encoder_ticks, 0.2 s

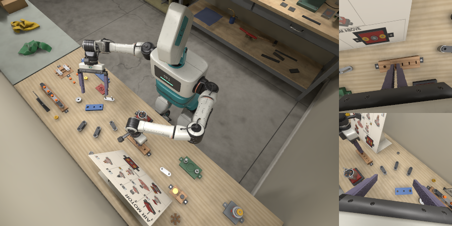R joints 72 63 -32 112 -88 97 10, 480 -272 222, 47 34 -82, 58 -81 0, 128. L joints 102 23 -96 84 -79 89 58, 504 90 59, 0 0 -100, -5 -100 0, 8. Torso joints 286. Base. Camera 700 456 1151, -38 -29 -88, -65 76 3
2872,2763,1683,3324,1046,3156,2162,128,3204,2305,950,3000,1147,3061,2703,8,286,0,0,2048

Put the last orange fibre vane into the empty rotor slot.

2872,2763,1683,3324,1046,3156,2162,128,3204,2305,950,3000,1147,3061,2703,0,286,0,0,2048
